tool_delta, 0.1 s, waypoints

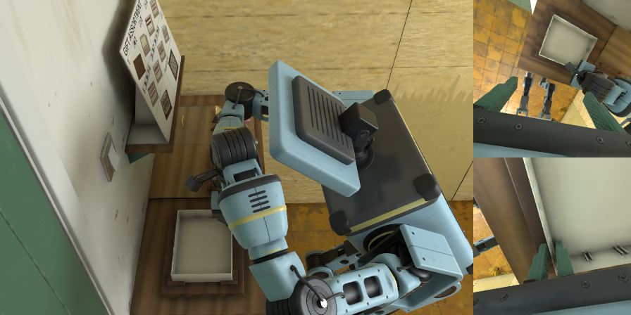R -31 1094 782, 0 100 1, -100 0 -1, 14. L -24 779 611, -5 99 16, -18 -16 97, 110. Camera 1150, -1 72 69, 100 1 0

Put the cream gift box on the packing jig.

R500500499500500500499 L500500500
